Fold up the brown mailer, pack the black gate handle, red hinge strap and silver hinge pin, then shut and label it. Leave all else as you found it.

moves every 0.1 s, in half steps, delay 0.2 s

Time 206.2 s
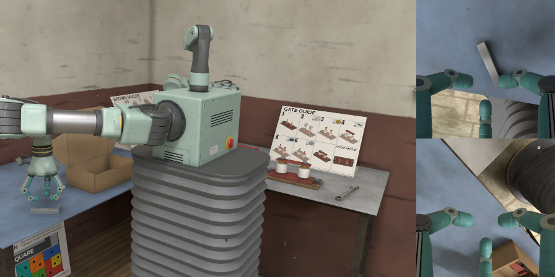C515 R466612670500600500481500402037t500473633i523513633m477513633e527562699 L375635538500600499481501598037t500527633i523487633m477486633e383555471

hold
R501498498
hold
hold
hold
R501498498
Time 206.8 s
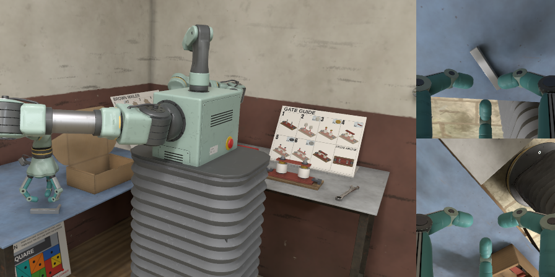C515 R469612674500600500483500401037t500473633i523513633m477513633e535562698 L374637539500600500492500600037t500527633i523487633m477486633e382555473

R499498497 L501498498
hold
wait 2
L503516499500498500500
L503536499500494500500
L503552499
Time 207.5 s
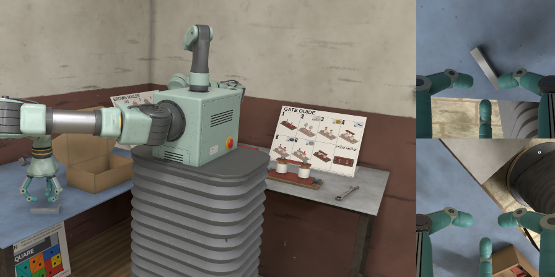C515 R469612673500600500483500401037t500473633i523513633m477513633e534562698 L374637539500600500491500600037t500527633i523487633m477486633e382555473

L503554499500494500500
L503546499
L504536498
L501520498
hold
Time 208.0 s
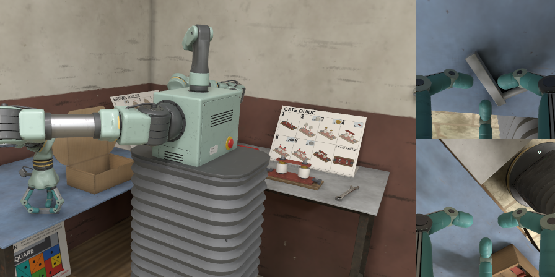C515 R469612673500600500483500401037t500473633i523513633m477513633e534562698 L374647539500600500488500599037t500527633i523487633m477486633e381560474

hold
L503498499t500495500i496502500m504502500
Li495502500m504503500
Lt500495500i495503500m504503500
Lt500497500i495503500m504503500
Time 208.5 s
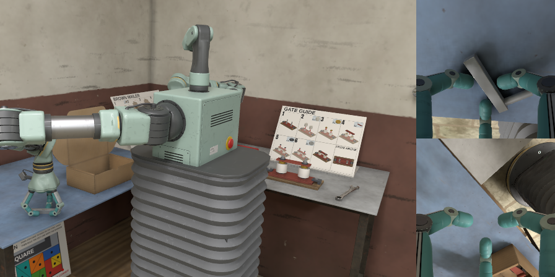C515 R469612673500600500483500401037t500473633i523513633m477513633e534562698 L375649539500600500488500599033t500524633i522488633m478487633e381562475

Lt500497500i495503500m504502500
Lt500497500i495503500m505502500
Lt500502500i495503500m505502500
Li495503500m504503500
Li500500499m504503499
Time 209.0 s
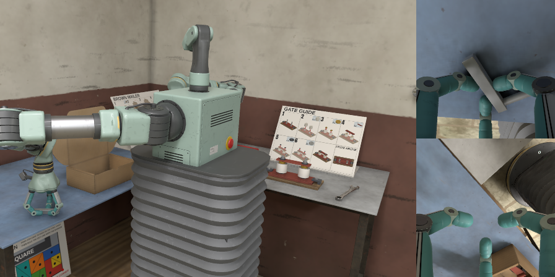C515 R469612673500600500483500401037t500473633i523513633m477513633e534562698 L375649539500600500488500599020t500519633i515492633m484491633e381562475

Lm504503499
Lm504503500
Lm504502500
Lm504503500
Lm505503499
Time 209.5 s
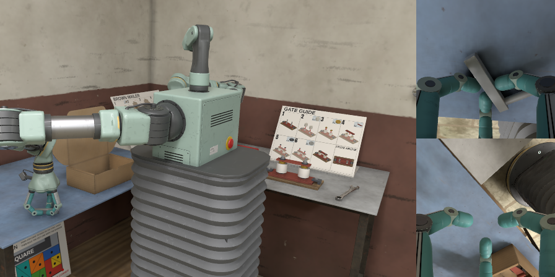C515 R469612673500600500483500401037t500473633i523513633m477513633e534562698 L375649539500600500488500599017t500522633i514492632m490494633e381562475

hold
Lt500494497i495503497m505503496
Lt500486492i485508489m513509487
Lt500479487i478513480m521513477
Lt500479486i480512481m521516475
